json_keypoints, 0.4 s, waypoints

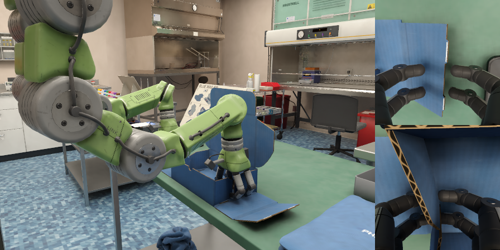R 511 -116 4, 9 0 -100, 1 100 0, 0, tips 18 -8 129, 18 8 129, -18 7 130, -18 -10 130. L 510 252 23, -1 -20 -98, 2 98 -20, 33, tips 18 24 130, 18 -24 131, -18 -25 131, -18 24 131. Base. Camera -12 -693 383, 52 83 -21, 84 -54 -1
{"right": {"points": [500.1, -116.0, 123.2, 511.2, -125.9, 3.7, 511.5, -105.9, 3.8], "thumb": [18.2, -7.7, 128.7], "index": [18.4, 8.2, 129.3], "middle": [-18.4, 6.6, 129.7], "ring": [-18.4, -9.6, 130.1]}, "left": {"points": [510.7, 276.8, 140.6, 510.3, 278.3, 17.8, 509.4, 226.7, 28.4], "thumb": [18.5, 24.3, 130.2], "index": [18.4, -24.5, 130.5], "middle": [-18.4, -24.8, 130.5], "ring": [-18.4, 24.4, 131.1]}, "base": [0.0, 0.0, 0.000]}

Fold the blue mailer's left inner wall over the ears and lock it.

{"right": {"points": [496.6, -115.5, 112.7, 506.9, -125.6, -6.9, 507.2, -105.6, -6.9], "thumb": [18.4, 5.2, 120.2], "index": [18.4, -12.1, 115.0], "middle": [-18.4, -12.9, 116.0], "ring": [-18.4, 11.8, 114.6]}, "left": {"points": [509.3, 285.0, 122.8, 509.3, 254.6, 3.9, 508.6, 208.6, 26.8], "thumb": [18.5, 22.8, 130.3], "index": [18.4, -23.0, 130.5], "middle": [-18.4, -23.4, 130.5], "ring": [-18.4, 23.0, 130.6]}, "base": [0.2, -0.1, 0.000]}
